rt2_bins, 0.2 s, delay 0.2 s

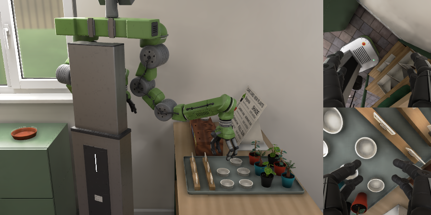R 83 -559 88, 1 0 -100, 40 92 0, 61, tips 19 -38 146, 18 39 146, -18 39 147, -18 -39 146. L 339 149 117, 0 0 -100, 87 -49 0, 126, tips 18 74 147, 18 -74 147, -18 -74 147, -18 74 147. Base. Camera -1356 -903 797, 86 40 -31, 42 -91 -1

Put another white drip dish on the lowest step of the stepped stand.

0 120 125 124 128 129 127 132 128 128 128 128 128 128 128 128 128 128 128 128 128 128 128 128 128 128 0 128 128 128 128 128 128 128 128 128 128 128 128 128 128 128
